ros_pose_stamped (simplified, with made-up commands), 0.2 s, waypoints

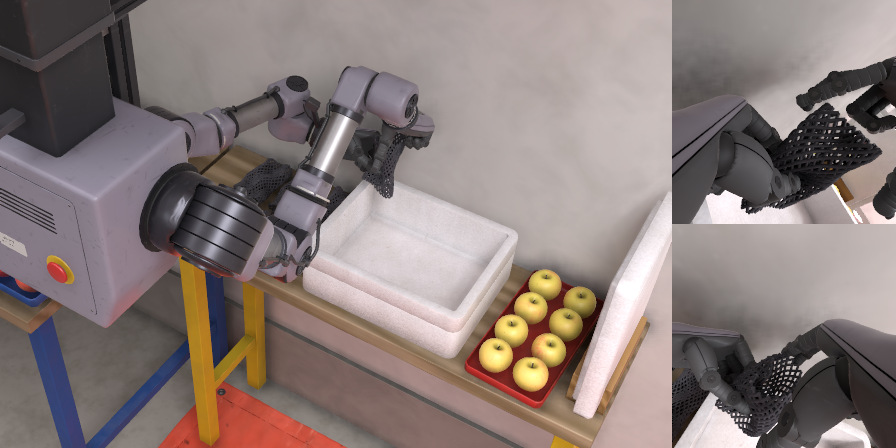R 614 -187 253, -3 15 -99, 100 -7 -4, 96, tips 15 -12 123, 26 105 124, 5 106 125, -11 40 66, -27 37 60. L 620 -165 194, -44 -88 -19, -90 43 11, 3, tips 15 -35 125, 21 -53 126, 5 -52 125, -11 -40 65, -27 -38 58. Base. Camera -650 -794 1376, 63 36 -69, 53 -85 3
right_pose: {position: {x: 0.6140, y: -0.1868, z: 0.2534}, orientation: {x: -0.729, y: -0.680, z: -0.041, w: 0.067}}
right_gripper: {position: 0.0960}
right_thumb: {thumb_x: 0.0150, thumb_y: -0.0123, thumb_z: 0.1230}
right_index: {index_x: 0.0259, index_y: 0.1054, index_z: 0.1244}
right_middle: {middle_x: 0.0050, middle_y: 0.1063, middle_z: 0.1253}
right_ring: {ring_x: -0.0113, ring_y: 0.0401, ring_z: 0.0663}
right_little: {little_x: -0.0269, little_y: 0.0371, little_z: 0.0598}
left_pose: {position: {x: 0.6199, y: -0.1650, z: 0.1944}, orientation: {x: 0.442, y: -0.632, z: 0.303, w: 0.560}}
left_gripper: {position: 0.0027}
left_thumb: {thumb_x: 0.0147, thumb_y: -0.0346, thumb_z: 0.1247}
left_index: {index_x: 0.0209, index_y: -0.0525, index_z: 0.1259}
left_middle: {middle_x: 0.0050, middle_y: -0.0520, middle_z: 0.1253}
left_ring: {ring_x: -0.0114, ring_y: -0.0405, ring_z: 0.0646}
left_little: {little_x: -0.0271, little_y: -0.0379, little_z: 0.0578}
base: {forward: 0.0000, left: 0.0000, turn_left: 0.000}

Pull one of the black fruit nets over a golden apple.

right_pose: {position: {x: 0.6147, y: -0.1831, z: 0.2323}, orientation: {x: -0.729, y: -0.680, z: -0.041, w: 0.066}}
right_thumb: {thumb_x: 0.0150, thumb_y: -0.0120, thumb_z: 0.1231}
right_ring: {ring_x: -0.0112, ring_y: 0.0404, ring_z: 0.0662}
right_little: {little_x: -0.0273, little_y: 0.0370, little_z: 0.0605}
left_pose: {position: {x: 0.6202, y: -0.1650, z: 0.1944}, orientation: {x: 0.443, y: -0.632, z: 0.303, w: 0.560}}
left_gripper: {position: 0.0000}
left_thumb: {thumb_x: 0.0152, thumb_y: -0.0375, thumb_z: 0.1237}
left_index: {index_x: 0.0209, index_y: -0.0511, index_z: 0.1247}
left_middle: {middle_x: 0.0050, middle_y: -0.0518, middle_z: 0.1254}
left_ring: {ring_x: -0.0114, ring_y: -0.0405, ring_z: 0.0647}
left_little: {little_x: -0.0273, little_y: -0.0377, little_z: 0.0573}
